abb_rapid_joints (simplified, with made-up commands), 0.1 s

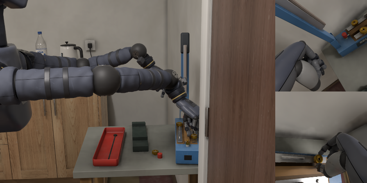R joints 91 2 -104 46 -115 78 -91, 722 -72 80, -3 2 -100, 77 -63 -3, 9, tips 8 30 123, 15 64 125, 7 43 66, -10 40 58, -22 40 53. L joints 73 42 -59 84 61 -73 21, 669 239 151, 0 0 -100, -97 24 0, 0, tips 21 -44 80, 18 -47 124, 6 -43 74, -10 -40 66, -23 -38 59. Torso joints 675. Base. Camera 374 -1163 525, 13 96 -24, 99 -14 -2
T_ROB_R: MoveAbsJ [91.0,2.0,-104.3,46.4,-115.0,77.9,-90.6], v10, fine, tool0;
T_ROB_R: g_MoveTo 8.7;
T_ROB_R: Set_thumb [8.4,30.3,123.3];
T_ROB_R: Set_index [15.4,64.4,125.3];
T_ROB_R: Set_middle [6.7,43.5,66.3];
T_ROB_R: Set_ring [-9.5,40.1,58.4];
T_ROB_R: Set_little [-21.6,39.7,53.2];
T_ROB_L: MoveAbsJ [72.7,42.3,-58.7,83.5,61.2,-72.8,21.3], v10, fine, tool0;
T_ROB_L: g_MoveTo 0.0;
T_ROB_L: Set_thumb [21.0,-44.3,80.1];
T_ROB_L: Set_index [17.8,-47.0,124.3];
T_ROB_L: Set_middle [6.0,-43.4,74.2];
T_ROB_L: Set_ring [-10.0,-39.9,66.3];
T_ROB_L: Set_little [-22.5,-38.4,59.5];
Set_torso [675.4];
Set_base [0.0,0.0,0.0];

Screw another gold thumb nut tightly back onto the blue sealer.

T_ROB_R: MoveAbsJ [90.9,1.9,-104.3,46.3,-114.9,78.0,-90.4], v20, fine, tool0;
T_ROB_R: g_MoveTo 13.6;
T_ROB_R: Set_thumb [9.5,26.8,123.3];
T_ROB_R: Set_index [15.4,67.4,125.3];
T_ROB_R: Set_middle [6.7,43.5,66.0];
T_ROB_R: Set_ring [-9.6,40.1,58.4];
T_ROB_R: Set_little [-21.4,39.6,53.4];
T_ROB_L: MoveAbsJ [72.7,42.3,-58.7,83.5,61.2,-72.8,21.2], v10, fine, tool0;
T_ROB_L: Set_thumb [21.0,-44.5,80.2];
T_ROB_L: Set_index [17.7,-47.4,124.7];
T_ROB_L: Set_middle [6.0,-43.4,74.1];
T_ROB_L: Set_ring [-9.5,-40.2,66.4];
T_ROB_L: Set_little [-22.5,-38.4,59.4];
